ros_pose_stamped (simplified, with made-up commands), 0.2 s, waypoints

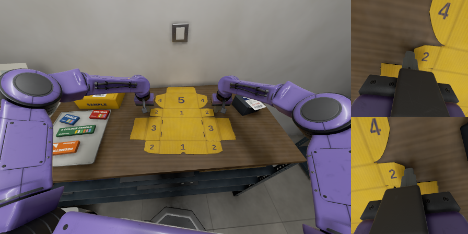R 678 -161 33, 22 2 -98, 12 -99 0, 0. L 631 230 34, 22 3 -97, 13 -99 0, 0. Base. Head 7 49. Camera 127 9 578, 65 8 -76, 12 -99 0
right_pose: {position: {x: 0.6780, y: -0.1609, z: 0.0329}, orientation: {x: -0.992, y: -0.062, z: -0.111, w: 0.005}}
right_gripper: {position: 0.0000}
left_pose: {position: {x: 0.6314, y: 0.2299, z: 0.0339}, orientation: {x: -0.992, y: -0.062, z: -0.113, w: 0.009}}
left_gripper: {position: 0.0000}
base: {forward: 0.0000, left: 0.0000, turn_left: 0.000}
head: {pan: 0.121, tilt: 0.860}

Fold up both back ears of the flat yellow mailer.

right_pose: {position: {x: 0.6783, y: -0.1611, z: 0.0189}, orientation: {x: -0.992, y: -0.062, z: -0.112, w: 0.005}}
left_pose: {position: {x: 0.6316, y: 0.2302, z: 0.0199}, orientation: {x: -0.992, y: -0.062, z: -0.113, w: 0.008}}
